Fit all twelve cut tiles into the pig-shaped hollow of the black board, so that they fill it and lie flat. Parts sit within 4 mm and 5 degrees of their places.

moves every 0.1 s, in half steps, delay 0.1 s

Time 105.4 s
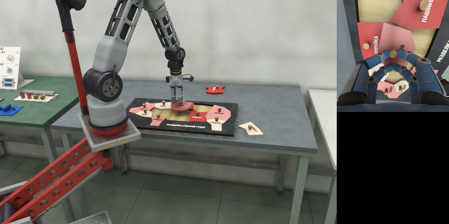C527 R501666607499600499486499401011t519488646i518515646m482505645r482495645e469520577

R500512500500502500500
hold
hold
R500500500
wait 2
R500500500
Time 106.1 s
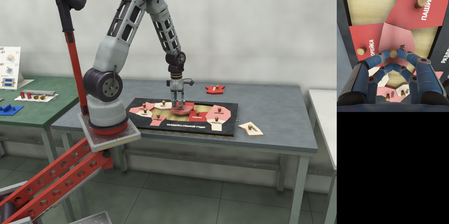C527 R501670606499600499482499402011t519488646i518515646m482505645r482495645e471522579

R500502500500498500500
R500504500
R500506500
R500508500
R500510500
R500512500
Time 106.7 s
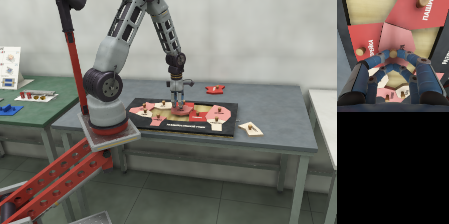C527 R501672606499600499483499401011t519488646i518515646m482505645r482495645e472523579

R501512502
R501512502
R504510502
R504506502
hold
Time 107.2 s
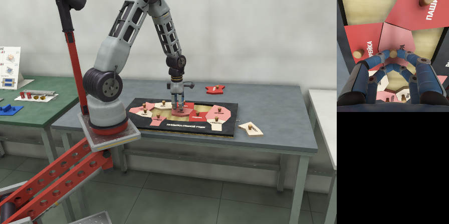C527 R502674607499600499483498401011t519488646i518515646m482505645r482495645e474525581

R500502500
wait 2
Rt500511495i500483493m500485492r500515492
Rt500501500i500499500m500499500r500501500
Rt500499500i500501500m500501500r500499500
hold
Rt500500499m500500499r500500499
Rt500499500i500501500m500500499r500500499
Rt500497500i500503500m500503500r500497500
Rt500497500i500503500
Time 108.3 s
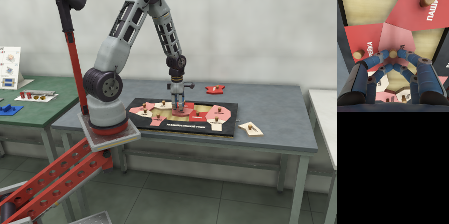C527 R502675607499600499483499401017t519485646i518518646m482507646r482492645e474525581

Ri500502500
Rm500506500r500494500
R500494500t500498500i500502500m500509500r500491500
R500486500t500495501i500505501m500511501r500489501
R500468500i500504500m500509501
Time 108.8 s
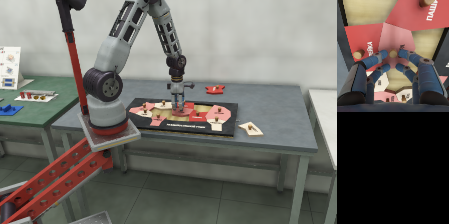C527 R502674607499600499483499401024t519481646i518521646m482515646r482484646e474525581

R502450499500498500500i500502500
R512448489500488500500t500499500i500499500
R532464473500472500500r500499500
R561482448500450500500r500499500
R588494427500428500500
